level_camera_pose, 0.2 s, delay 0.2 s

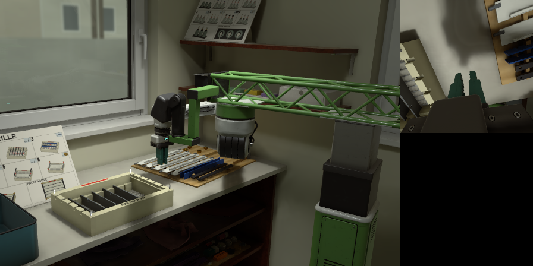R -146 562 1695, 1 100 1, 72 -1 69, 14. Base. Camera 678, 1 25 97, 100 -3 0
R463640674501600501572499569014 B500500500

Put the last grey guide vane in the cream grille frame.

R477643697501600501572498570014
